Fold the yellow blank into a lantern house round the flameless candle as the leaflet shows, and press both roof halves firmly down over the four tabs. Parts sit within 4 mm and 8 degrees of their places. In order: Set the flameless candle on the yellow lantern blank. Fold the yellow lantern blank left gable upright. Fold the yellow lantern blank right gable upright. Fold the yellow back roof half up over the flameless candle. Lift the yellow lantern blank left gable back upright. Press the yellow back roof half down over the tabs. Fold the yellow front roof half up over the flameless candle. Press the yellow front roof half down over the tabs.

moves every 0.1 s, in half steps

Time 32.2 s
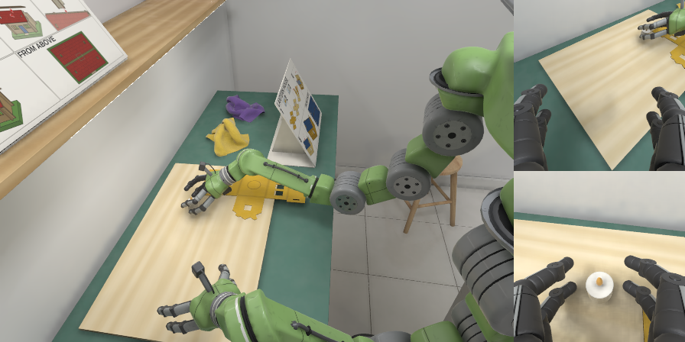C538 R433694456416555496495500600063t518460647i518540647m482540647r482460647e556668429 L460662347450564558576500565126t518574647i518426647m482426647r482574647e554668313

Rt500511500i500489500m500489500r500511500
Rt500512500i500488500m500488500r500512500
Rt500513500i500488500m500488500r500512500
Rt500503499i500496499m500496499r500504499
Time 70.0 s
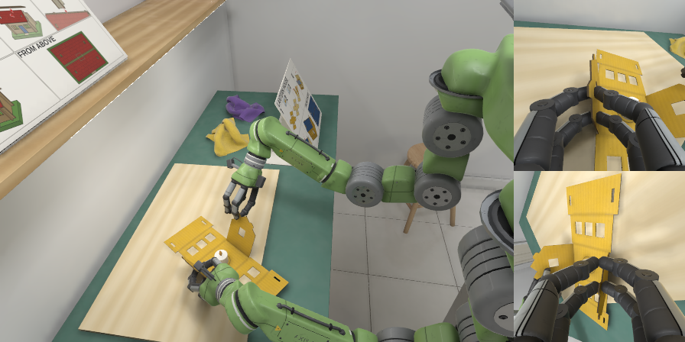C538 R473681426458580456551561561000t518493646i518506646m482509646r482494646e566658425 L455688380450551570565468569000t519498643i518486644m482489644r482501643e559676319

R514508510494504500500 L493504490515500487500
R511506509494502500500 L494504489515500487500
R509506510496502501500 L495504491515500487500
R508504504
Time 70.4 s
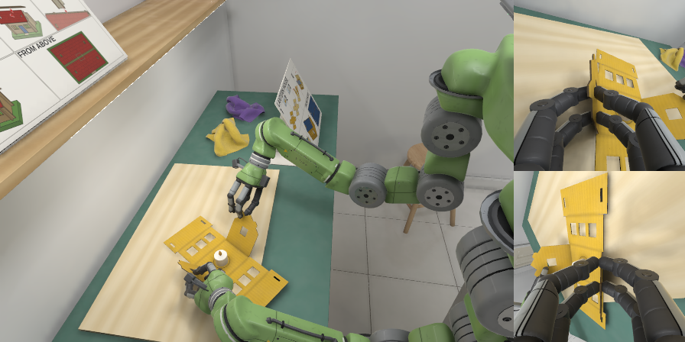C538 R475682429457577454552563557000t518493646i518506646m482509646r482494646e568659426 L453689378455548576561454565000t519498643i518486644m482490644r482501643e556676318

R504500501 L501500497503500497500
hold
L502498499
hold
hold
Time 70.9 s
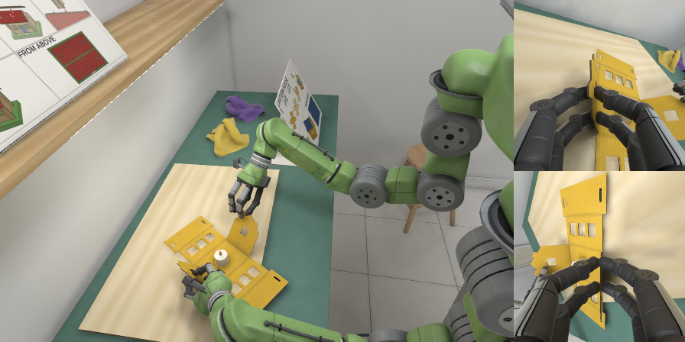C538 R475683429457577454552563557000t518493646i518506646m482509646r482494646e569659426 L453689378456547576560452564000t519498643i518486644m482489644r482501643e556675318

Lt500511501i500494499m500494499r500509502
Lt500508498
Lt500508498r500509502
Lt500512500i500492500m500493499r500510502
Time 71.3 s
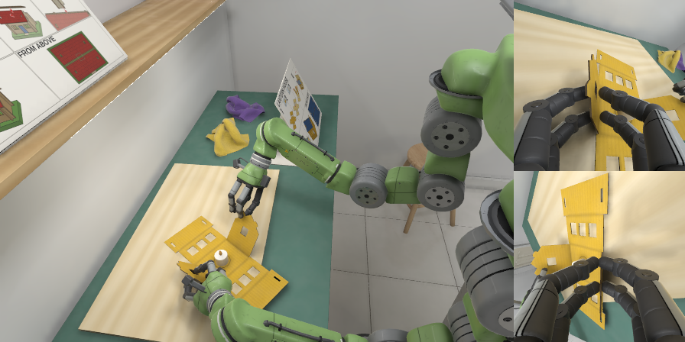C538 R475683429457577454552563557000t518493646i518506646m482509646r482494646e569659426 L453689378456547576560452564010t519507642i518481643m482484643r482510645e556675318

Lt500514504i500494502m500491502r500510502
Lt500512504i500497502m500493503r500510501
Lt500507503i500500502m500497503r500509501
Lt500504501i500500502m500499502
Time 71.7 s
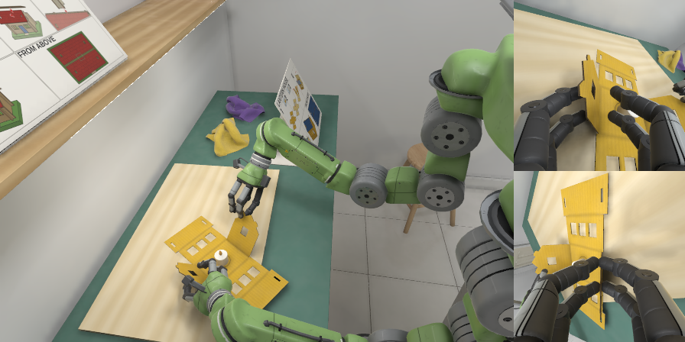C538 R475683429457577454552563557000t518493646i518506646m482509646r482494646e569659426 L453689378456547576560452564028t519521646i518477645m482477646r482521647e556675318

Li500500502
hold
hold
Rt500500499i500499499m500498499r500502499 L512486479
Rt500493500i500506500m500505499r500494500 L526476462498500501500
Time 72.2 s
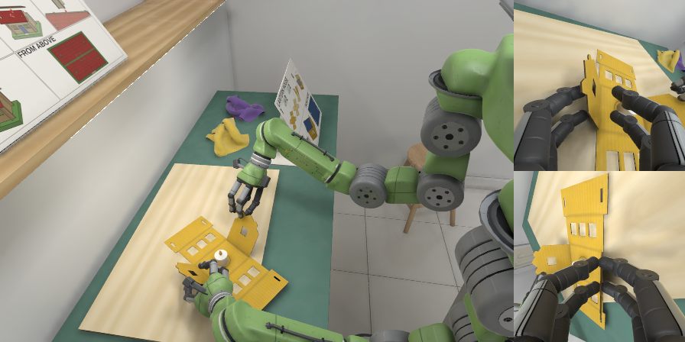C538 R475683429457577454552563557000t518493646i518506646m482509646r482494646e569659426 L454688376456547576560452564030t519523646i518477647m482477646r482523647e557675317

Rt500486501i500515501m500512500r500485501 L538474469494500508500
R504494501t500485501i500517501m500514501r500483501 L546480486488500516500
R511482507m500511501 L547490510482500522500
R516468516 L545498530479502526500
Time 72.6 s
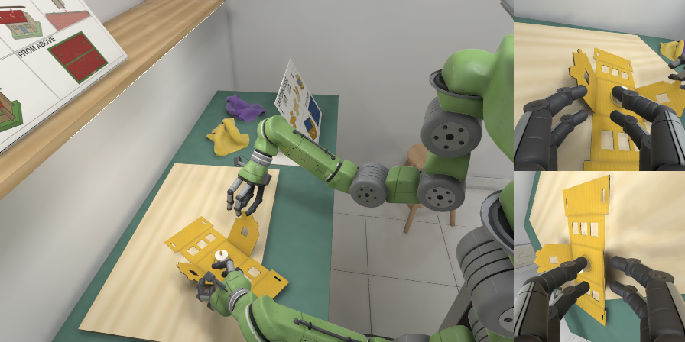C538 R476681429456577454552563557028t518478647i518522647m482522647r482479647e569659426 L463685373450549572564465568030t519523646i518477647m482477646r482523647e567677316

R513466529499500503500 L545502536479502526500
R504474541497498505500t500499500 L545504536479500526500
R488496554498496507500 L545504536479500527500
R471520561497496509500 L543504537479502527500
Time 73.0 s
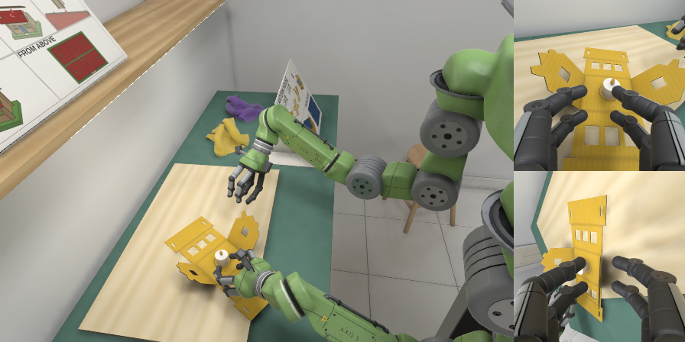C538 R477676438455575452549566557032t518476647i518524647m482524647r482476647e567656431 L472685381441549564569490572030t519523646i518477647m482477646r482523647e578678315

R458530559495494512500 L541504537479502527500
R454532552496494514500 L541506537479502526500
R448528535498496513500 L541504537479500527500
R444526515498498513500e463504522 L541504537479500527500e511500488
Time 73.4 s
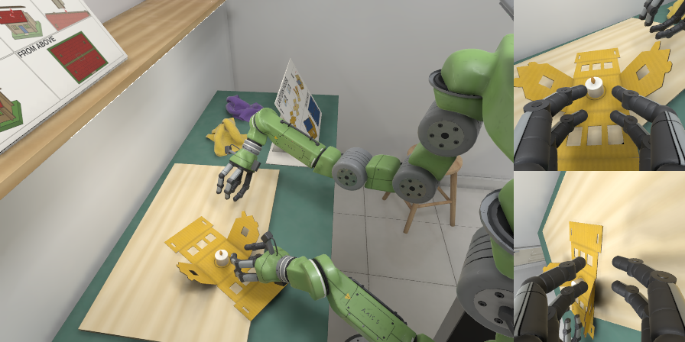C538 R464684450450569447539572557032t518476647i518524647m482524647r482476647e559655439 L482687390430545555568519570030t519523646i518477647m482477646r482523647e584679310

R443526499497498511500 L541502537479502527500
R443524491499498509500 L539504538479502527500
R442522489499498509500 L537504539479500527500
R444522488499498509500 L537504539477500528500
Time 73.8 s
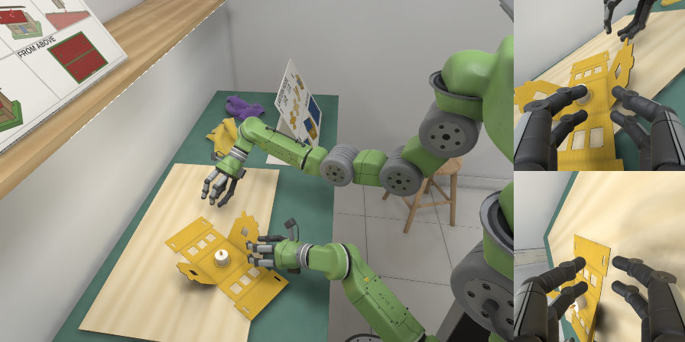C538 R452689448447564444533576556032t518476647i518524647m482524647r482476647e551653442 L490688399422539549562544565030t519523646i518477647m482477646r482523647e584680308

R451520490500498508500 L537504537479502526500
R462516491500498506500 L533502532482502522500
R479508492499500504500 L521500519490500514500
hold
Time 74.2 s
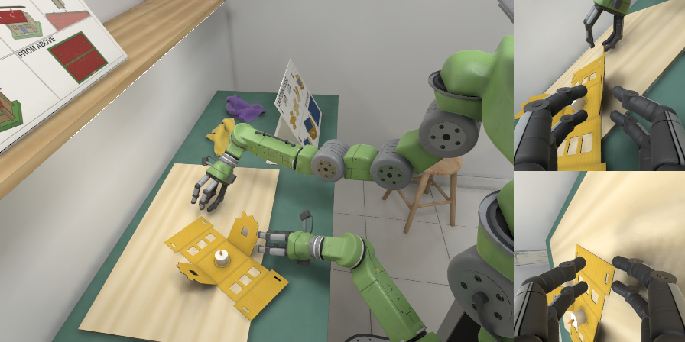C538 R444692447446561442529578555032t518476647i518524647m482524647r482476647e545650444 L495688405417533545556559559030t519523646i518477647m482477646r482523647e582681309

hold
R503498497
hold
hold
L501500497
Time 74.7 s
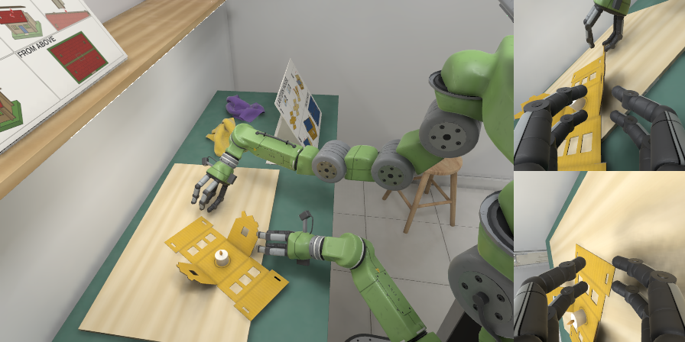C538 R445692447446561443529578556032t518476647i518524647m482524647r482476647e545651443 L495688405417533545556559559030t519523646i518477647m482477646r482523647e582681309

L501502497
hold
hold
hold
Re498488501 L488506508497500503500e495492512
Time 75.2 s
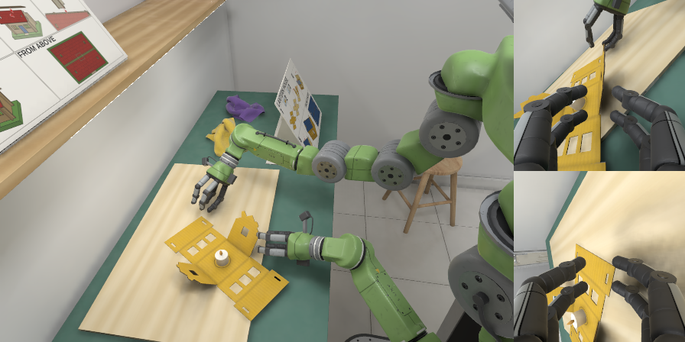C538 R445692447446561443529578556032t518476647i518524647m482524647r482476647e545651443 L495688405417533545556559559030t519523646i518477647m482477646r482523647e582681308

L476512516494502506500
L474512517495502506500
L475512514499500503500
L474508512
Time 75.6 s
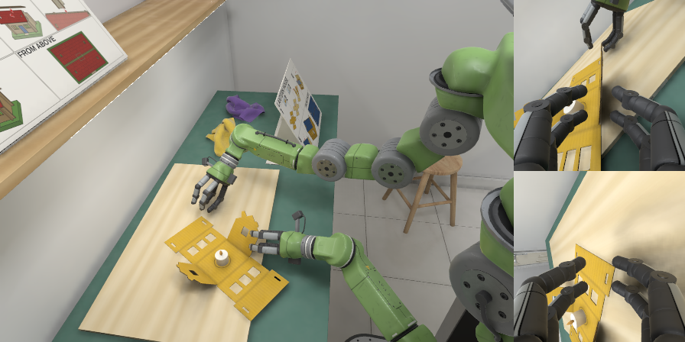C538 R445692447446561443529578556032t518476647i518524647m482524647r482476647e545649443 L489691408417532545554562557030t519523646i518477647m482477646r482523647e579680313

L478508511
L489504506
hold
hold
hold
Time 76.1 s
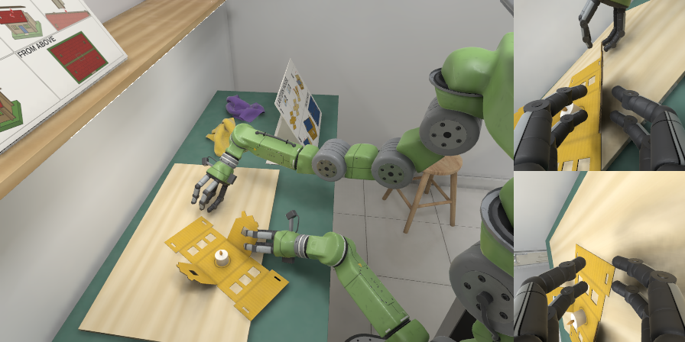C538 R445692447446561443529578556032t518476647i518524647m482524647r482476647e545649443 L486692410417532545554562557030t519523646i518477647m482477646r482523647e578681316

hold
Lt500498500i500503500m500503500r500497500
Lt500496500i500505500m500505500r500495500
Lt500496500i500505500r500495500
Lt500496500i500505500m500505500r500495500
Lt500496500i500505500m500505500r500495500
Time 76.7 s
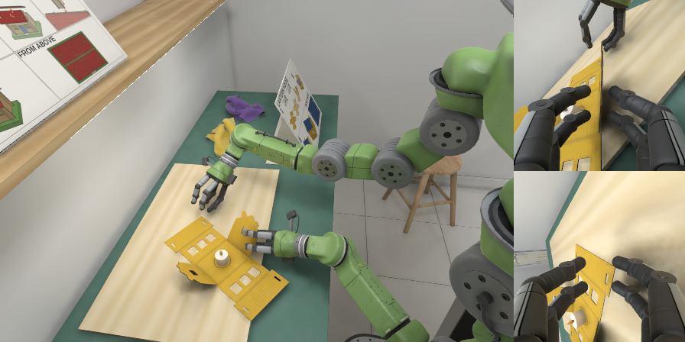C538 R445692447446561443529578556032t518476647i518524647m482524647r482476647e545649443 L486692410417532545554562557020t519518646i518482647m482482646r482518647e578681316

Lt500496500i500506500m500505500r500495500
Lt500496500i500506500m500505500r500494500
Lt500496500i500506500m500505500r500494500
Lt500496500i500506500m500505500r500494500
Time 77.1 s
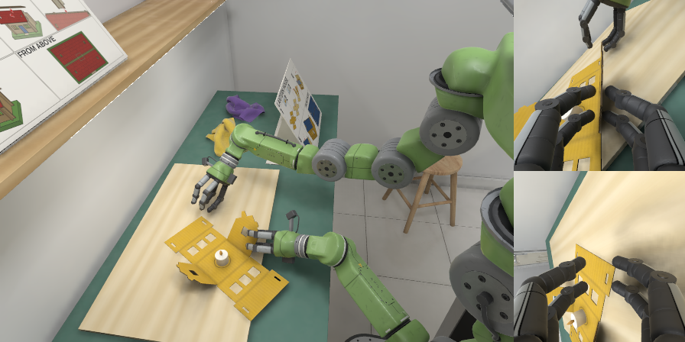C538 R445692447446561443529578556032t518476647i518524647m482524647r482476647e545649443 L486692410417532545554562557009t519513646i518488647m482487647r482512647e578681316

Lt500496501i500506500m500505500r500494500
Lt500496501i500506500m500505500r500494500
Lt500495500m500505500r500498499
Li500502499m500501499r500497499
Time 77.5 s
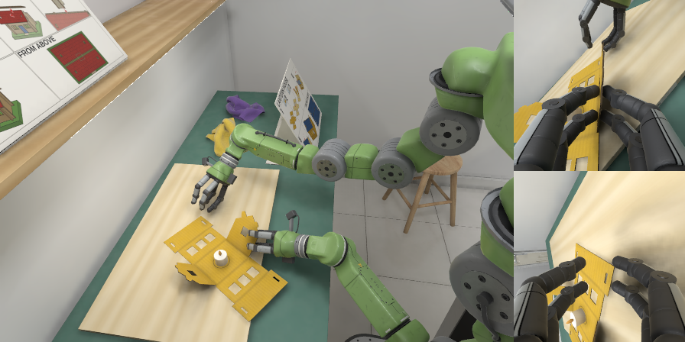C538 R445692447446561443529578556032t518476647i518524647m482524647r482476647e545649443 L486692410417532545554562557000t519509647i518493648m482492647r482507648e578681316

Lt500493496i500512494m500510495r500488494
Lt500487493i500521488m500519490r500478489
Lt500483490i500528483m500526485r500472484
Li500526484r500474485
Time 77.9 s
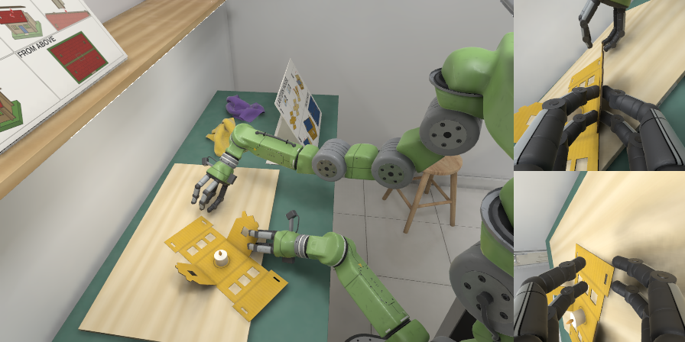C538 R445692447446561443529578556032t518476647i518524647m482524647r482476647e545649443 L486692410417532545554562557000t519507646i518495646m482493646r482505646e578681316

L501498497
L499496496506500494500
L496494493515498487500
L495492491519498486500
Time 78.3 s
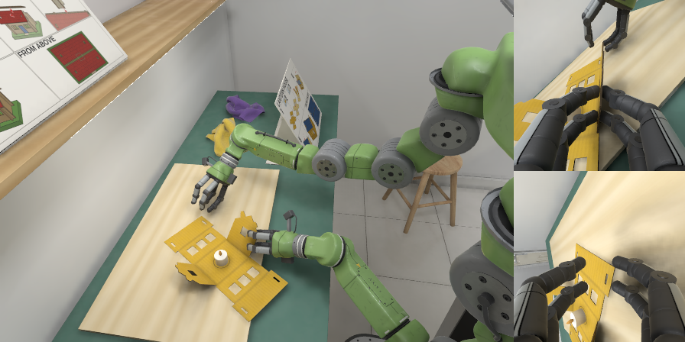C538 R445692447446561443529578556032t518476647i518524647m482524647r482476647e545649443 L485692409418534546557555561000t519507646i518495646m482493646r482505646e578680316

L495492491519498486500
L494490489521500481500
L491490486526500475500
L489492485528500475500
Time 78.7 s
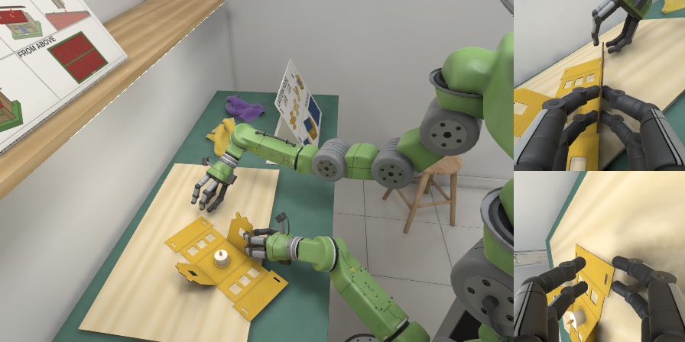C538 R445692447446561443529578556032t518476647i518524647m482524647r482476647e545649443 L484690407424538552564533569000t519507646i518495646m482493646r482505646e579680315

L487492485528500475500
L489494485526500475500
L489494485526500475500
L486494483528500475500
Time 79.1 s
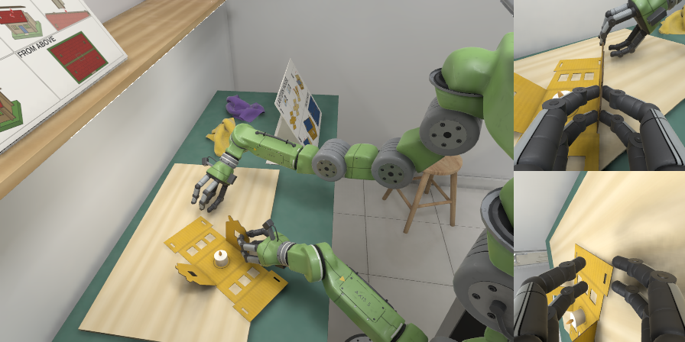C538 R445692447446561443529578556032t518476647i518524647m482524647r482476647e545649443 L481689405431541560568506573000t519507646i518495646m482493646r482505646e579679314

L488498483526500477500
L496498489522500489500
L504498492516500503500
L510500491512500513500
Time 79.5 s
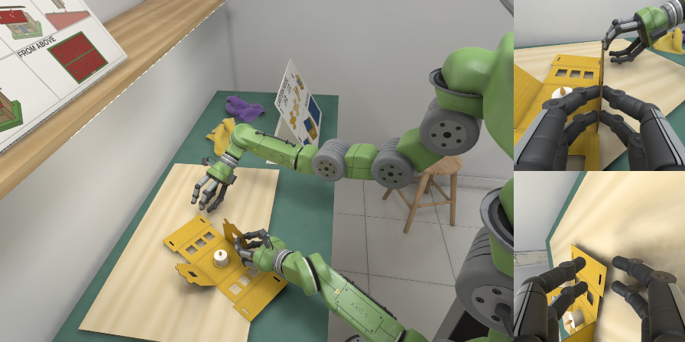C538 R445692447446561443529578556032t518476647i518524647m482524647r482476647e545649443 L480689403434535566568492573000t519507646i518495646m482493646r482505646e580679313

L512502490513500515500
L506500494510500512500
L503498495
hold
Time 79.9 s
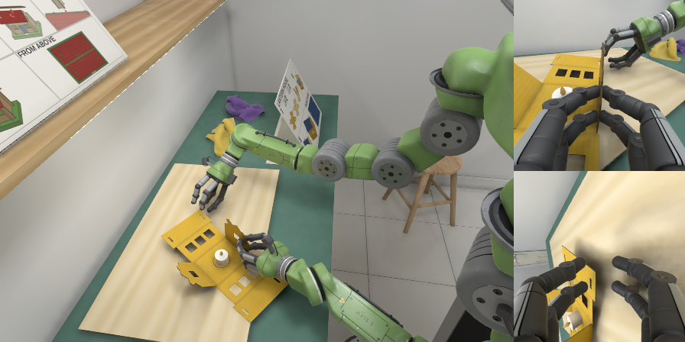C538 R445692447446561443529578556032t518476647i518524647m482524647r482476647e545649443 L481689402432527568569492572000t519507646i518495646m482493646r482505646e583680310

hold
R486498483
R473498469
R470498463
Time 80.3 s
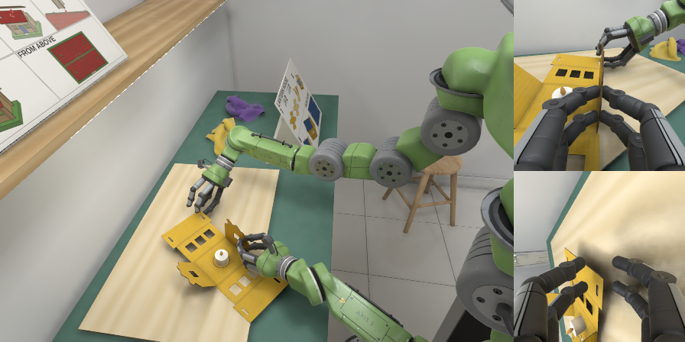C538 R441692443446561443529578555032t518476647i518524647m482524647r482476647e543648442 L481689402432527568569492572000t519507646i518495646m482493646r482505646e584680310

R475496468503498501500 L502500499
R487482479504494507500 L501500502497500499500
R502472487507490510500 L501502502495500497500
R508470491508486512500 L499500503492500494500
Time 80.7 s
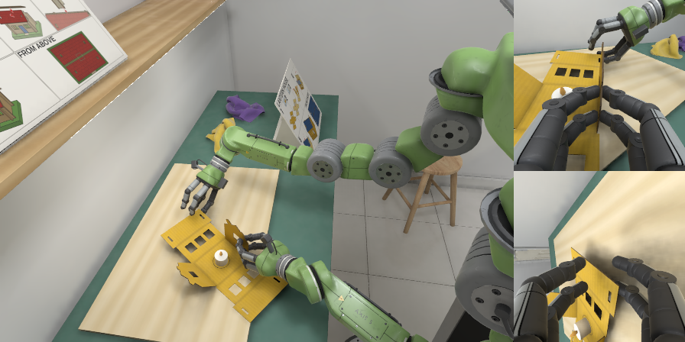C538 R438689439446561442522577560032t518476647i518524647m482524647r482476647e541647441 L481689402432530567569493572000t519507646i518495646m482493646r482505646e583680311

R510472491508486512500 L499500503491500492500
R511472488509486514500 L497500503493500492500
R514470485509484516500 L497500503493500492500
R517468482507484517500 L497500503493500492500
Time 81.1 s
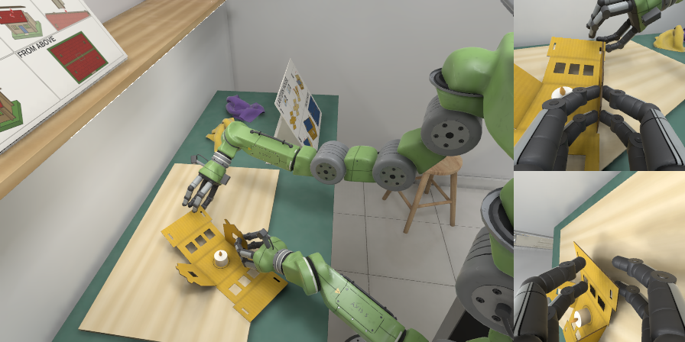C538 R440683437446559440509574566032t518476647i518524647m482525647r482476647e543649439 L480689403434537565568493573000t519507646i518495646m482493646r482505646e580679313

R517470482507484517500 L499500503494500494500
R517474482507484517500m500498499 L500500500
R518478484507484515500 L502500499497500499500
R516478484509486514500
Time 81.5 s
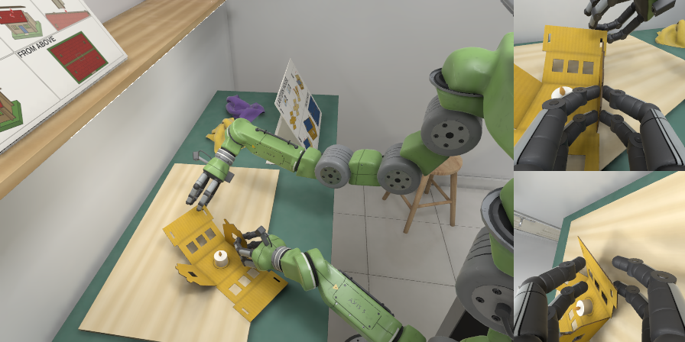C538 R444677433446556437490570571032t518476647i518524647m482524646r482476647e546651438 L480690403435541564568494573000t519507646i518495646m482493646r482505646e579678314

R515478483509486514500
R515480483507486515500m500498500 L501500497
R517482482507486515500
R519482481507486515500
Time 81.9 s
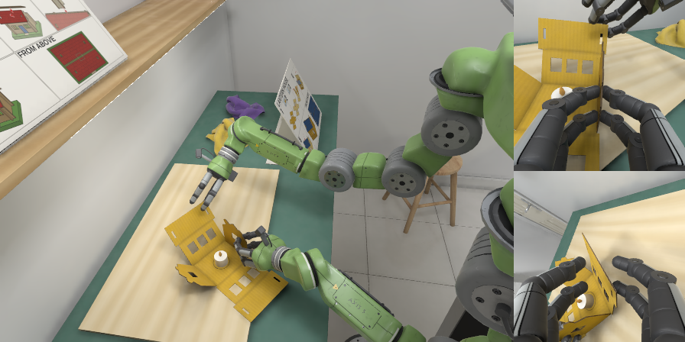C538 R447674430446554435477564573032t518476647i518524647m482524647r482476647e549653436 L480690403435541564568494573000t519507646i518495646m482493646r482505646e579678314

R519482481507484515500
R519482481507486515500
R519486481507488515500
R519486479504488513500
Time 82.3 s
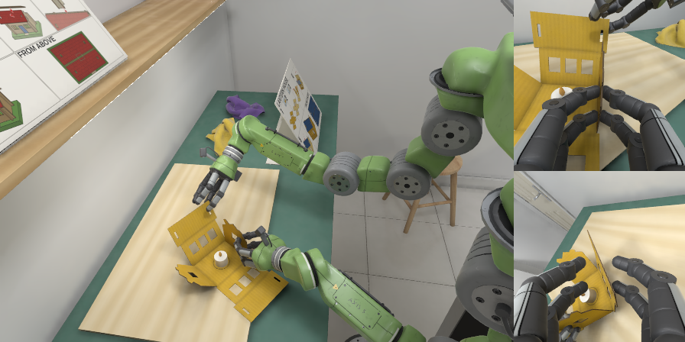C538 R451670426447552433463557573032t518476647i518524647m482524647r482476647e552655435 L480690403435541564568494573000t519507646i518495646m482493646r482505646e579678314

R521484479505486515500
R530484474507482521500
R538484467508480525500
R536486468507482523500
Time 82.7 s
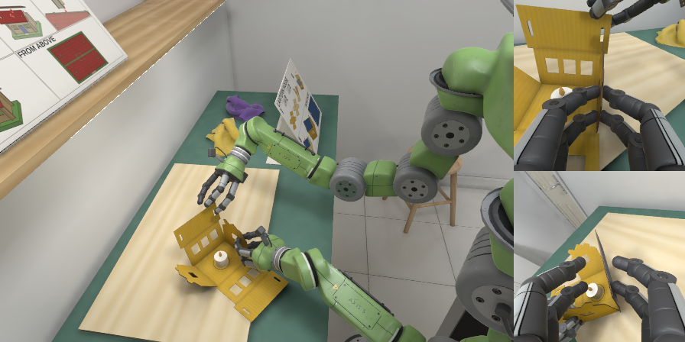C538 R458667420448547428444544570032t518476647i518524647m482524647r482476647e556658432 L480690403435541564568494573000t519507646i518495646m482493646r482505646e579678314

R529490472503486518500
R525494473502488514500
R523496474502490514500
R524498476502490514500
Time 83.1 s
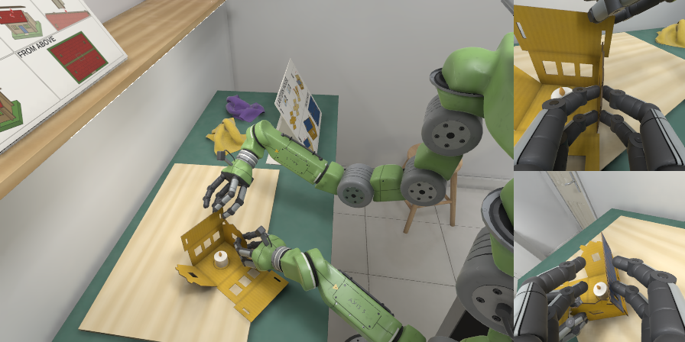C538 R463665414449543426434535566032t518476647i518524647m482524647r482476647e561662430 L480690403435541564568494573000t519507646i518495646m482493646r482505646e579678314

R524500478502490514500
R516500484500494508500
hold
hold
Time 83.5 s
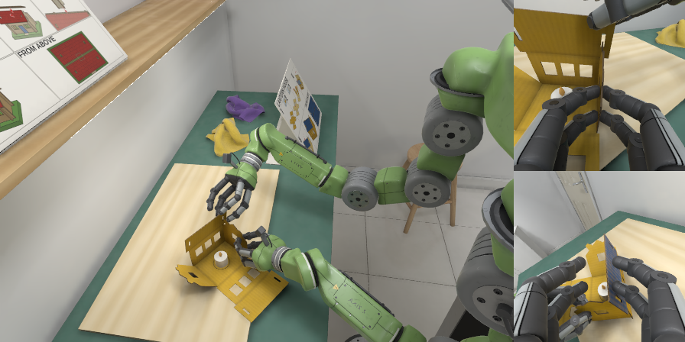C538 R466665412449541424429531564032t518476647i518524647m482524647r482476647e564664428 L480690403435541564568494573000t519507646i518495646m482493646r482505646e579678314

hold
R506502494505492509500
R512504490510486520500
R513504489513486527500
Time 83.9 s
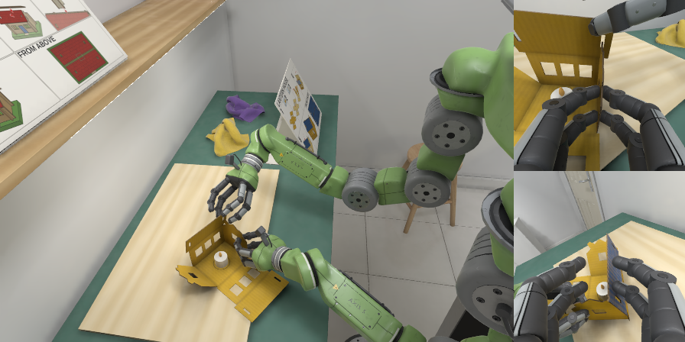C538 R467666411450540423423521560032t518476647i518524647m482524647r482476647e564665428 L480690403435541564568494573000t519507646i518495646m482493646r482505646e579678314

R513506489513486529500 Lt500484492i500525486
R512508490513486527500
R512508492513488527500
R510508493512488526500
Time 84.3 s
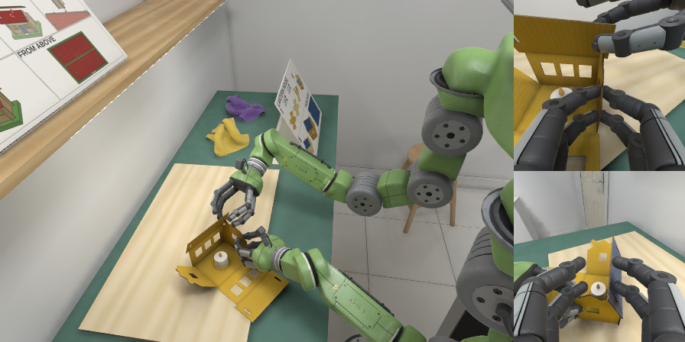C538 R469668409450537422415497553032t518476647i518524647m482524647r482476647e567667427 L480690403435541564568494573000t519507646i518495646m482493646r482505646e579678314

R510506493511490522500
R507504496506494513500
hold
hold
hold
